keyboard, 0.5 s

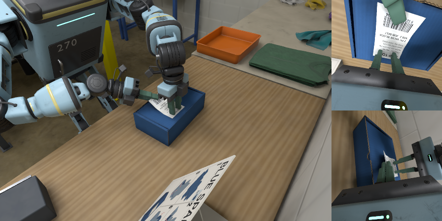R -58 491 609, 93 37 9, 38 -88 -28, 0. L 15 502 558, 4 100 -3, 61 -1 80, 26. Base. Camera 595, -2 68 74, 100 4 0

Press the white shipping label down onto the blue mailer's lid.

R> a4 w1 z13
